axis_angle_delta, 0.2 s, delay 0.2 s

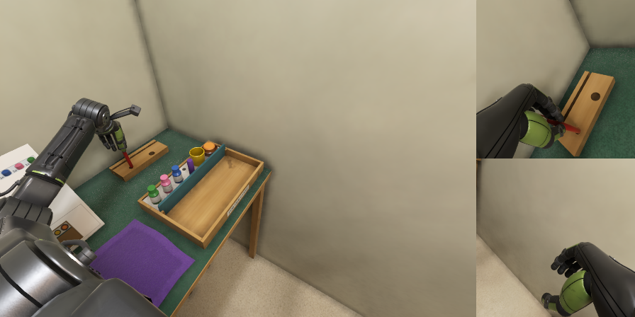R 386 -380 196, -1 -3 -100, 97 24 -1, 42, tips 15 18 124, 21 75 125, 4 75 125, -12 76 122, -28 78 109. L 399 696 130, 1 0 -100, -56 -83 0, 3, tips 16 -36 124, 21 -53 124, 4 -54 126, -13 -49 121, -28 -51 109. Base. Head 30 42. Camera 93 43 609, 64 37 -67, 50 -87 0

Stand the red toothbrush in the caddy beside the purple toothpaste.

right gripper: 4.2; thumb: 0.0 -0.1 0.0; index: 0.0 0.0 0.0; middle: 0.0 0.1 0.0; ring: 0.0 0.0 0.0; little: 0.0 0.1 0.0
left position: 0.1 -0.3 3.0; gripper: 0.0; thumb: -0.1 -0.6 -0.2; index: 0.0 0.3 -0.1; middle: 0.0 0.4 -0.1; ring: 0.0 0.0 0.0; little: 0.0 0.0 0.0
base: 0.0 0.0 0.0
head: -0.1 0.0
